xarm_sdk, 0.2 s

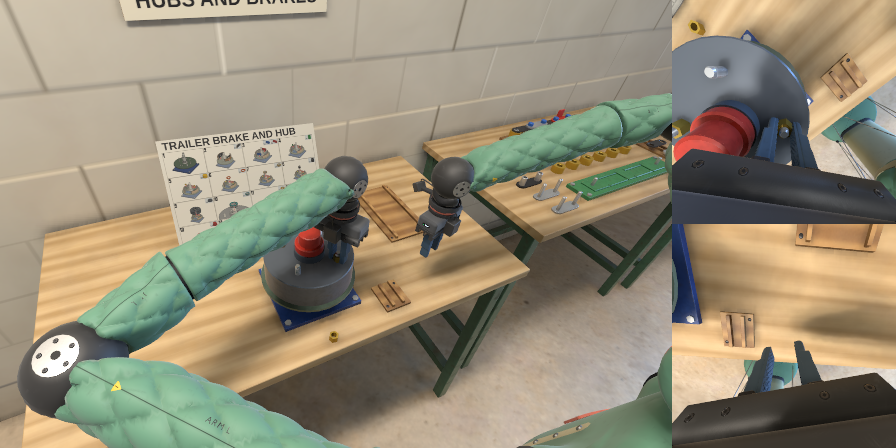R 600 -48 121, 1 1 -100, 36 -93 0, 30. L 631 187 145, 0 0 -100, -81 -58 0, 18. Base. Camera 98 456 757, 68 -33 -66, -39 -92 6
right.set_servo_cartesian([599.8, -47.6, 120.7, -179.8, -0.6, 20.9])
right.set_gripper_position(229)
left.set_servo_cartesian([631.3, 186.6, 144.9, 180.0, 0.0, -54.4])
left.set_gripper_position(140)
base.move(0.0, 0.0, 0.0)

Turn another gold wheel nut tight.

right.set_servo_cartesian([599.7, -47.6, 120.6, -179.8, -0.6, 20.9])
left.set_servo_cartesian([631.5, 186.9, 145.5, 179.9, 0.1, -54.5])
left.set_gripper_position(1)
